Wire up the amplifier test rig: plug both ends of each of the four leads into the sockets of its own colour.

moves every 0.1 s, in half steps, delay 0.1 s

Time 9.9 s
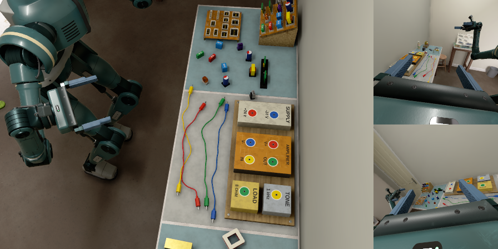C558 R433717404593507537533530411110e365785401 L476738534504506400401514497110e435798597

hold
B501499500
B503496501
B506492502
B509487503
B513483504
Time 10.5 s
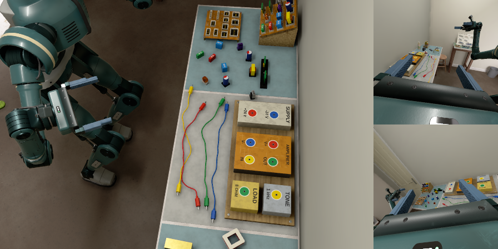C558 R435717401592507537534530411110e367785397 L478738531505506400401514496110e436798593

B515480505
B518477505
B520473506
B523470507
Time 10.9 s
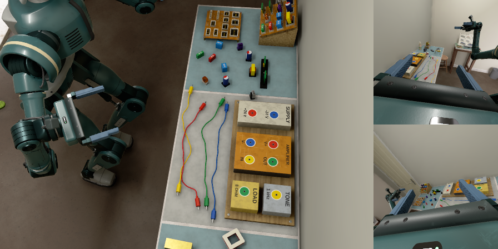C558 R441717393592507539535530411110e373785386 L481738523506506400401514495110e440798584

B525468508
B526466508
B527464508
B528462508
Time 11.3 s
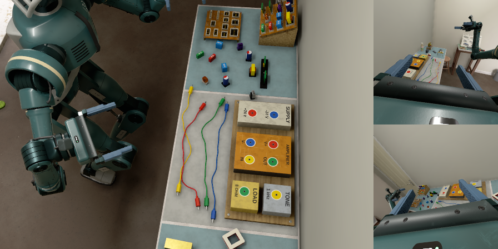C558 R452717377591507541537530412110e384785370 L489738508509506401401514492110e446798569

B529462509
B529462509
B530461509
B530461509
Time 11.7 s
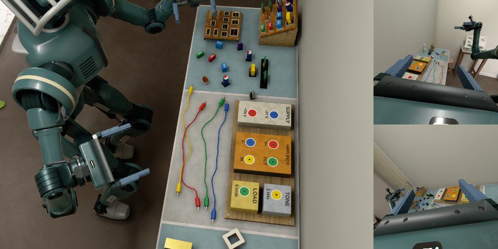C558 R463717362590507543539530413110e396785352 L497738494511506401401514490110e453798552

B529463509
B527465508
B526466508
B524468507
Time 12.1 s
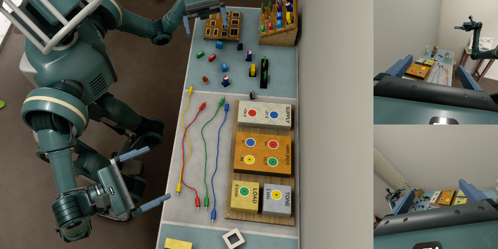C558 R476717345589507546542530414110e409785335 L507738478514506401402514487110e460798537

B522470507
B520473506
B518476506
B515480505
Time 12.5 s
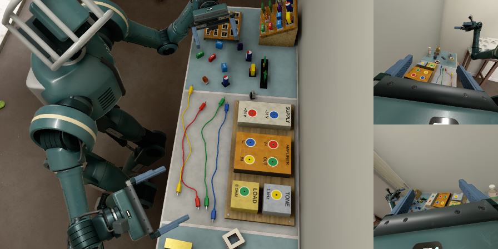C558 R486717333588507547544530415110e418785322 L514738467516507401402514485110e465798525

B512484504
B510488503
B507492502
B503496501
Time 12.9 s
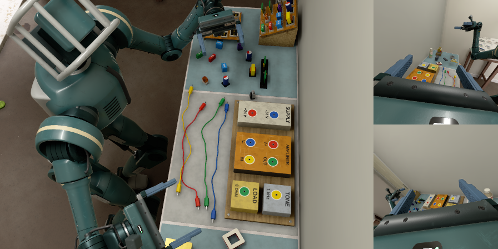C558 R490717328587507548544530416110e423785316 L517738462517507402402514484110e468798519

hold
hold
hold
hold
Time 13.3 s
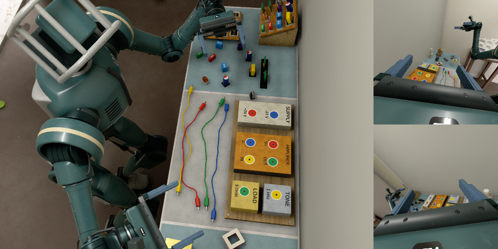C558 R490717328587507548544530416110e423785316 L517738462517506402402514484110e468798519

hold
R500508503494498502460 L498506501504500499460
R499518506488494504460 L497514502512502499460
R498530511479490509460 L494522502520502497460
R499540516472486513460 L492528503529504495460
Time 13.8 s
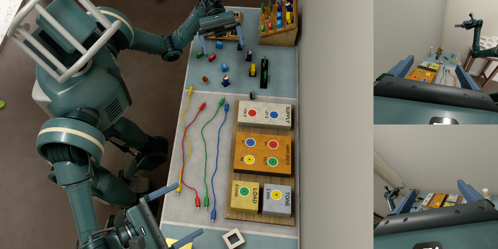C558 R490720329586511550546526415094e422784315 L517740462516512402402515486095e469797522

R498544517468484514460 L491532504534504495460
R498542517468486514460 L492532503534504495460
R498542517468486514460 L492532503532504496460
R498544517467484513461 L491530504532504496461
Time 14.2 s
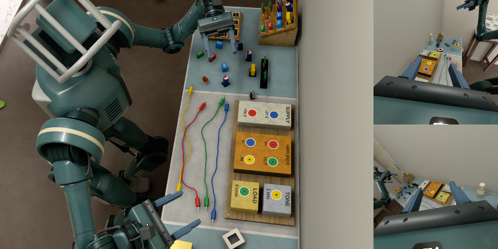C558 R490729333578532554553511416058e419780312 L515747463514534407403522493059e470792528

R499546518467484513500 L491532504534504495500
R500548520467484515500 L490534503534504495500e506470528
R500550520467484515500 L490536503535504496500e502464539
R499550521468484514500 L491538504534504495500e500458543
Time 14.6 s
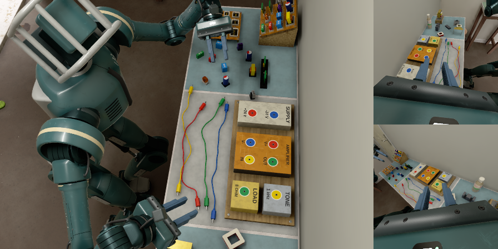C558 R490740337566556551564496423024e417775309 L513755463513558419404526503024e472785534

R497552522468484514500e477466483 L490538503534504495500e499458538
R498552524467484513500e470458480 L488538504532504496500e504466525
R500554523467484513500 L487538502532504496500e506468518
R501554524468486514500 L488540501532504496500e506464518
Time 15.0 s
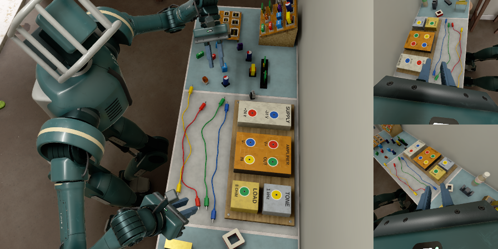C558 R490750342555571544572486432024e412767306 L510762464514573433405528511024e472777540

R502552526468486514500 L488540501534504495500e508460517
R501552527467484513500 L487540502534504495500e510460513
R499554526467484513500 L487540502532504496500e512464506
R499554526468484514500 L488540501532504496500e516466501
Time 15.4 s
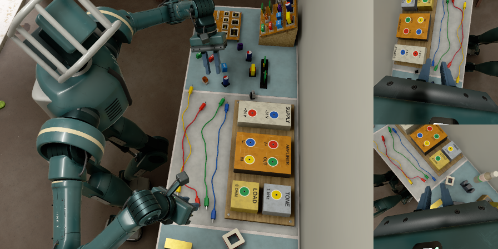C558 R490761347542586529581479445024e413758304 L508771464515587453406528521024e474769543

R501552527470484513500 L490538500532504496500e519468495
R502552529468484514500e564516514 L488538501534504495500e522468489
R503550528468484514500e558504514 L488538501532504496500e523470485
R502548526467484513500e557496515 L488536501532504496500e525472481
